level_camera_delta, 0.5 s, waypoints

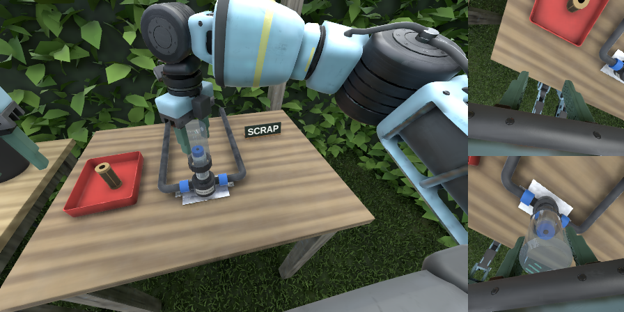R -90 254 316, 1 100 0, 51 0 86, 58. L -356 206 187, 0 100 0, 89 0 46, 52. Base. Camera 451, 0 69 72, 100 0 0

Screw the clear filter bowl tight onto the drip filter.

R500545499500493500490 L500500500 B500500500
